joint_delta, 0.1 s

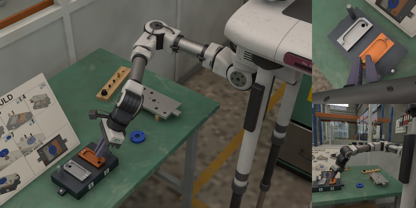R joints -3 96 -93 119 -115 73 70, 507 472 896, 29 42 -86, 83 -55 1, 9. Torso joints 604. Base. Camera -254 1119 1935, 48 -60 -64, -78 -62 0

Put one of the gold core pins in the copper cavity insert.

R500496494502490497504491 B500500500
